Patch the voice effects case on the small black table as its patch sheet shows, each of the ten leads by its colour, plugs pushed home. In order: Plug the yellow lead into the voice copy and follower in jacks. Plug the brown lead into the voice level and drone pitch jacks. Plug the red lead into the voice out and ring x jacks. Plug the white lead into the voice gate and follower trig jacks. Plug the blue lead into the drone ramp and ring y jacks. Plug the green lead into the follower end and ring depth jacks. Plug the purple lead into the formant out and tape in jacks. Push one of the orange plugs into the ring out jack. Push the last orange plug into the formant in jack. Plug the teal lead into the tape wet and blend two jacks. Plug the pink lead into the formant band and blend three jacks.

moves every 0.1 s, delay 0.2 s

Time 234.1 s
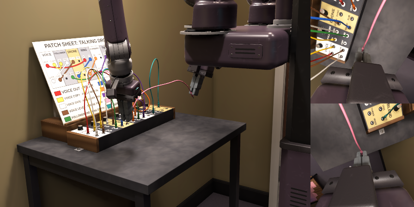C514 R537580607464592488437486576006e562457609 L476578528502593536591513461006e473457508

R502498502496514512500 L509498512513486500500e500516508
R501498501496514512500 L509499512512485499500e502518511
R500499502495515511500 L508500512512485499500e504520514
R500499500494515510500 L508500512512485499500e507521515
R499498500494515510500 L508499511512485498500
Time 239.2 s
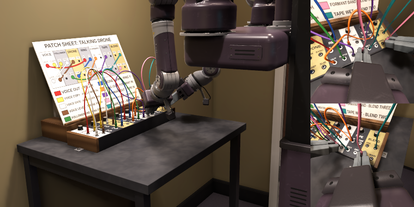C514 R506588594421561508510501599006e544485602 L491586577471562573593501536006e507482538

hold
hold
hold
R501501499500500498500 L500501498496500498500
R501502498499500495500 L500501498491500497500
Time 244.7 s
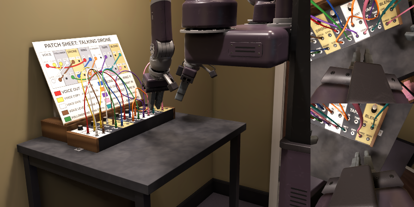C514 R521581592463593504511500599027e539457594 L496579562485591538593500536030e508457534

R522477484 L522477484
R525475481 L525474482
R523476482 L524475482
R517482487 L517481487
R510489491 L510489492
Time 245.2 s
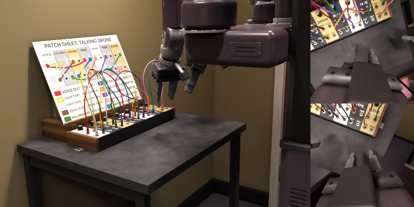C514 R532569584463593504511500599040e545447592 L507567554485591538593500536040e517446530

R504495495 L504495496
hold
hold
R501499499
L501499499500500501500
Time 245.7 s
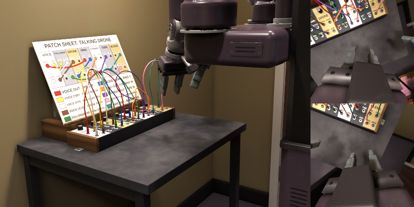C514 R535566582463593504511500599040e547445591 L510564553486591538593500536040e519443529

hold
hold
hold
hold
L500500498
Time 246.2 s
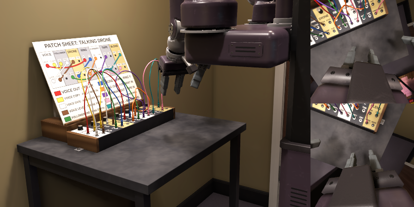C514 R535566582463593504511500599040e547445591 L510564553485591538593501536040e520443529

hold
hold
hold
hold
hold
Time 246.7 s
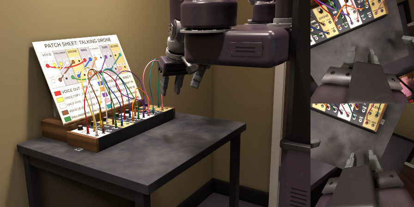C514 R535566582463593504511500599040e547445591 L510564552485591538593501536040e520443529

done
